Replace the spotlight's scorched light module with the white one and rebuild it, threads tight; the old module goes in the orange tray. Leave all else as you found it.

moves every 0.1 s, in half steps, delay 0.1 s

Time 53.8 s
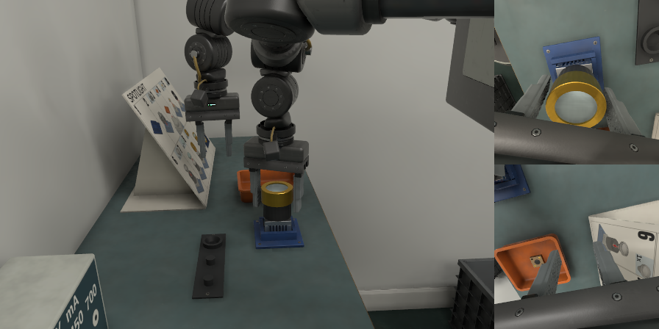C521 R480573459501600500400501498044e524478494 L511588425500600500402500519069e507496369

L500500500500392500500e500498500
Re502508502 L502502500500390500500e500504502
Re502506502 L500500500500392500500e500500502
Re500496498 L500496500500392500500e500500502
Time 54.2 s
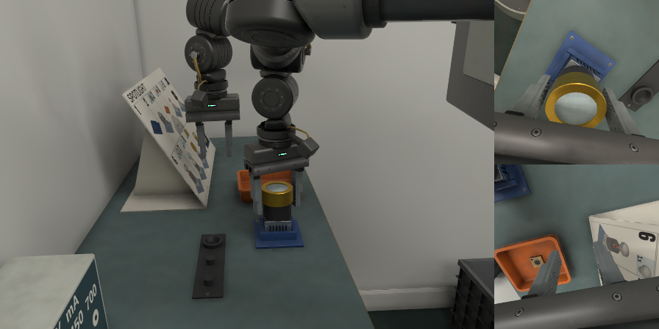C521 R480573459501600500400501498044e524479495 L511589425500600500416500446069e507496369

L502500500500392500500e498500500
Re500500500 L502500500500390500500e500502502
L500500500500392500500e500496502
L500500500500392500500
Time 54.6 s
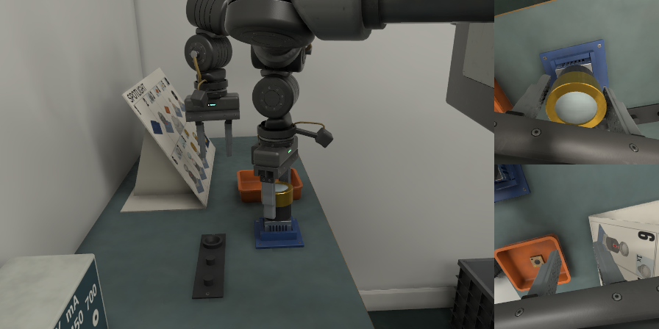C521 R480573459501600500400501498044e524478494 L511588425500600500476500403069e507496369

Re500502500 L500500500500390500500e500502502
L500500498500398500500e502498500
L500500500500434500500
hold
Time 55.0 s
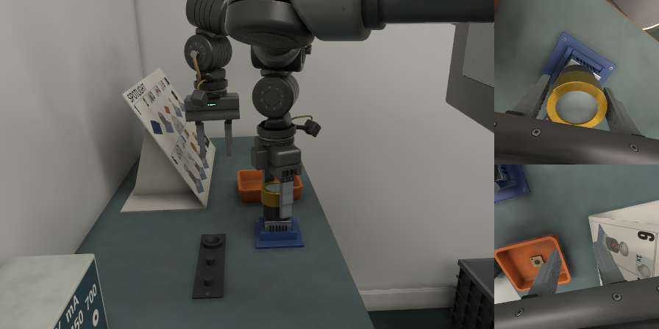C521 R480573459501600500400501498044e524479494 L511589425500600500546500411069e507496369

L500500500
L500498500500500500460
L500498498500500500460
L500500500500500500460
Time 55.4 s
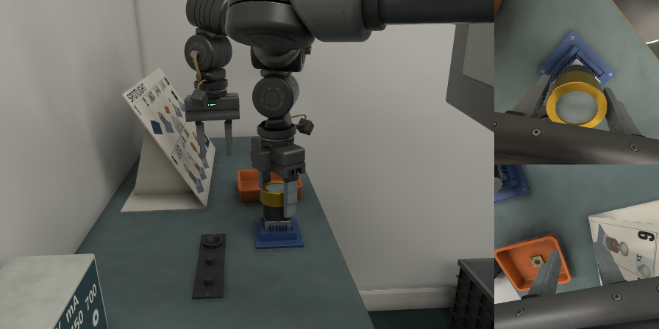C521 R480573459501600500400501498044e524479494 L511588425500600500551500414063e507496369

L500500500500500500460
L500500500500500500490
L500500500500500500490
L500500500500500500490
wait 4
L500500500500546500500
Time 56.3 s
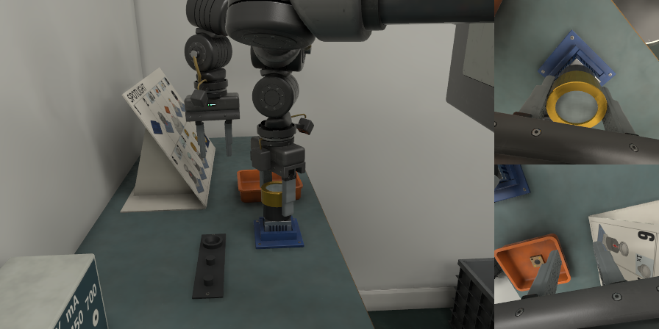C521 R480573459501600500400501498044e524479494 L511588425500600500551500414059e507496369

L500500500500590500500
L500500500500612500500
L500500500500614500500e509464513
L500500500500616500500
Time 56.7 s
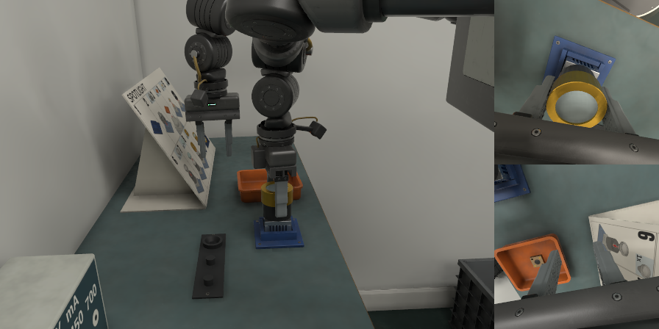C521 R480573459501600500400501498044e524479494 L511588425500600500494500400059e508491370

L500500500500616500500
L500500498500614500500e505482505
L500500498500614500500e502492502
L500500498500616500500e500502500
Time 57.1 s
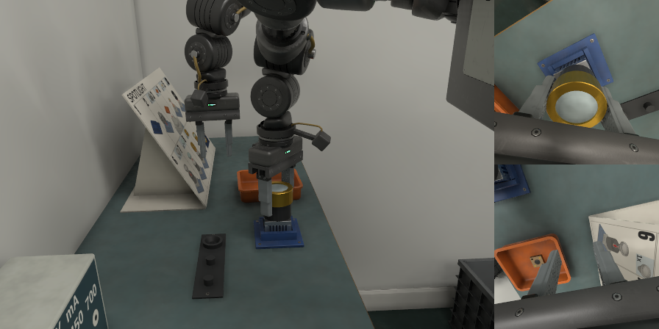C521 R481573459501600500400501498044e524479494 L511589425500600500424500435059e509487372

L500500498500616500500e500500500
L500500498500614500500e500498500
L500500500500614502500e500500500
L500500500500616502500e500500500
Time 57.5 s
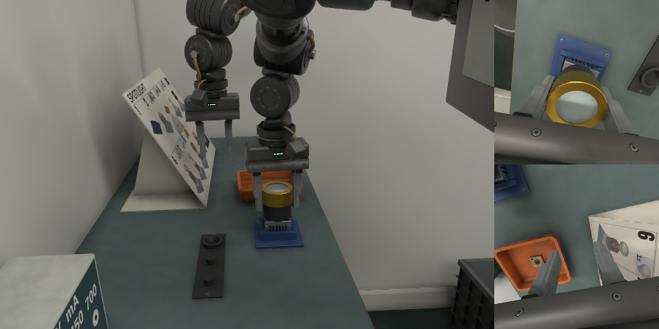C521 R480573459501600500400501498044e524479494 L511589425500600500401500511059e509487372

L500500500500614500500e500500500
L500500498500614500500e497506496
L500500500500616502500
L500500500500618500500
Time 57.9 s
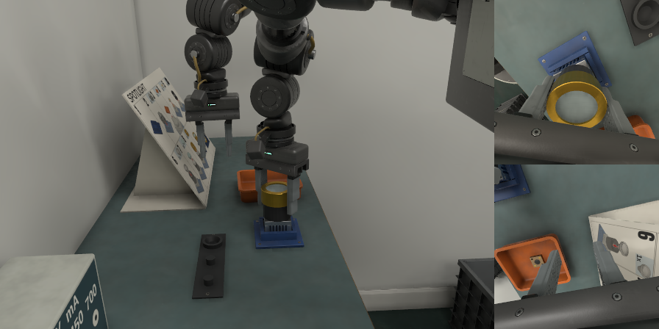C521 R480573459501600500400501498044e524479494 L511589425500600500438500579059e509487372

L500500500500616500500
L502500500500598500500
L500500500500568500500
L500500498500540500490
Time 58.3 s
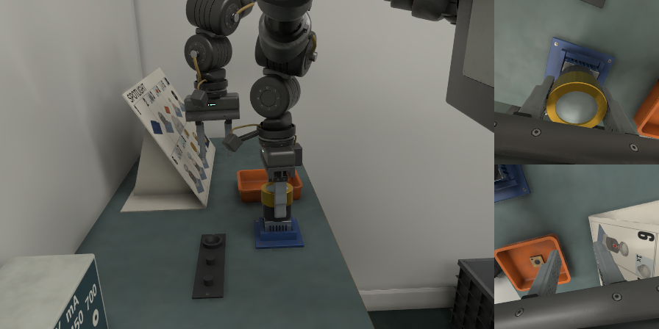C521 R480573459501600500400501498044e524479494 L511589425500600500502500600060e511482375

L500500500500518500490
L502500500500508500490
hold
hold
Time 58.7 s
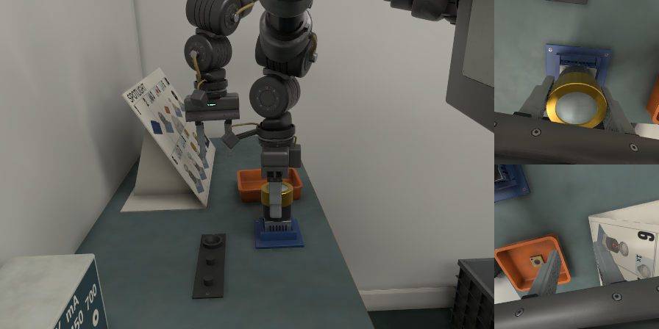C521 R480573459501600500400501498044e524479494 L511589425500600500512500599059e512481375

hold
hold
hold
L502500500500504500521
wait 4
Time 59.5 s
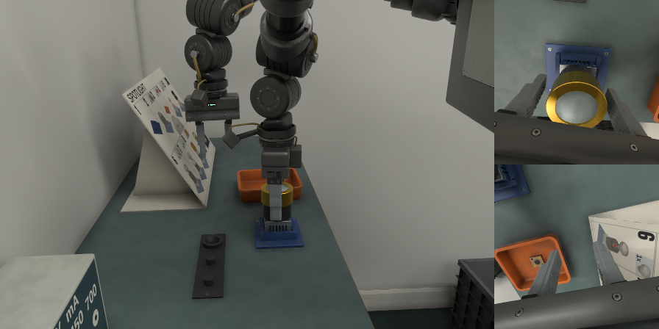C521 R480573459501600500400501498044e524479494 L511589425500600500514500599080e512481375

hold
L500488498
L500468500
L500442500
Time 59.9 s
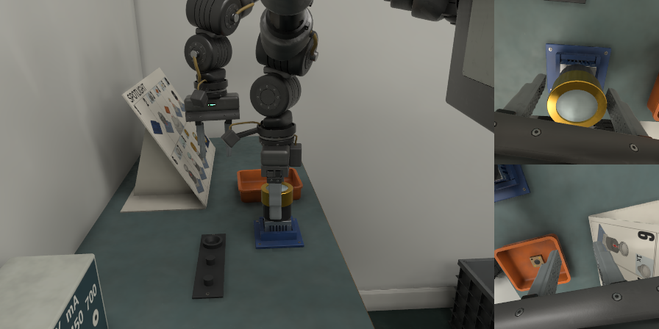C521 R480573459501600500400501498044e524479494 L511586425500600500514500599080e512479374

L504418499
L514406499
L529408500
L537424501
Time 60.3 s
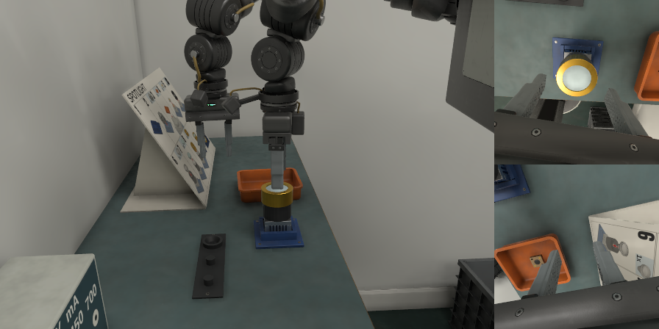C521 R480573459501600500400501498044e524479494 L514569425500600500514500599080e514466371

L533448501
L520472500
hold
L502498500
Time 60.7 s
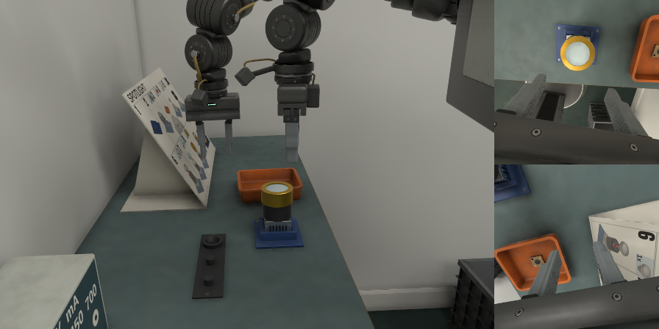C521 R480573459501600500400501498044e524479494 L518561425500600500514500599080e516460370

hold
hold
hold
hold
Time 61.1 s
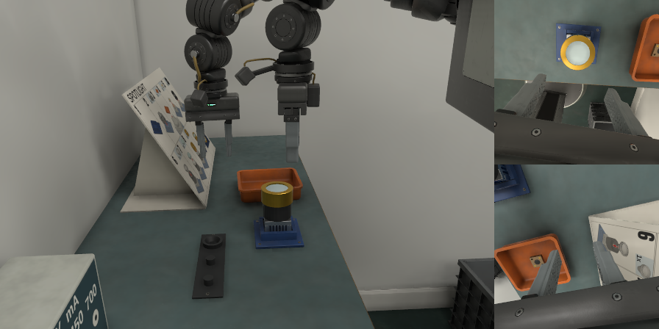C521 R480573459501600500400501498044e524479494 L518561425500600500514500599080e516460370

hold
hold
hold
hold
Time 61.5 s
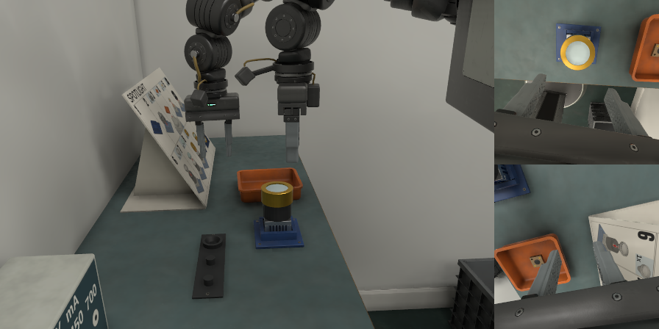C521 R480573459501600500400501498044e524479494 L518561425500600500514500599080e516460370

done
